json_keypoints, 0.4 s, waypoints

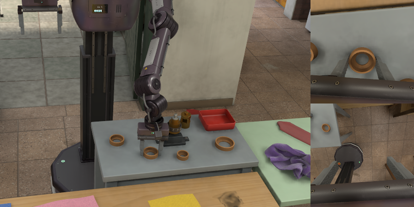R 448 -285 439, 0 0 -100, 0 -100 0, 110. L 630 85 14, 0 0 -100, -18 -98 0, 56. Base. Camera 1930 -336 1094, -80 26 -53, 26 96 8
{"right": {"points": [448.1, -285.2, 558.9, 447.9, -219.9, 439.0, 447.8, -349.9, 438.7]}, "left": {"points": [630.5, 85.7, 133.6, 623.4, 47.9, 13.6, 637.3, 123.0, 13.5]}, "base": [0.0, 0.0, 0.000]}

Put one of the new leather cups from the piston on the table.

{"right": {"points": [448.1, -285.7, 558.8, 447.9, -220.6, 438.9, 447.9, -350.6, 438.8]}, "left": {"points": [628.4, 87.1, 133.6, 622.8, 52.1, 13.3, 635.0, 123.7, 13.8]}, "base": [0.1, 0.4, 0.001]}
